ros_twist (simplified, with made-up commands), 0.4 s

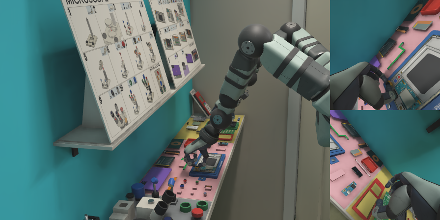R 471 -239 86, 0 1 -100, 100 1 0, 20, tips 14 16 91, 14 62 91, 5 36 62, -9 34 56. L 506 89 23, -6 1 -100, -100 -6 6, 4, tips 14 -26 91, 15 -47 92, 6 -37 53, -8 -36 47. Base. Camera 210 1266 591, 31 -91 -28, -95 -31 -5

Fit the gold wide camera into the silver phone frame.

right_twist: {linear: {x: 0.000, y: 0.000, z: 0.000}, angular: {x: 0.00, y: 0.00, z: 0.00}}
right_gripper: {position: 0.020}
right_thumb: {thumb_x: 0.000, thumb_y: 0.000, thumb_z: 0.000}
right_index: {index_x: 0.000, index_y: 0.000, index_z: 0.000}
right_middle: {middle_x: 0.000, middle_y: 0.000, middle_z: 0.000}
right_ring: {ring_x: 0.000, ring_y: 0.000, ring_z: 0.000}
left_twist: {linear: {x: 0.001, y: 0.000, z: -0.021}, angular: {x: 0.00, y: 0.00, z: 0.00}}
left_gripper: {position: 0.000}
left_thumb: {thumb_x: 0.000, thumb_y: 0.000, thumb_z: 0.000}
left_index: {index_x: 0.000, index_y: 0.000, index_z: 0.000}
left_middle: {middle_x: 0.000, middle_y: 0.000, middle_z: 0.000}
left_ring: {ring_x: 0.000, ring_y: 0.000, ring_z: 0.000}
cmd_vel: {linear: {x: 0.000, y: 0.000}, angular: {z: 0.000}}
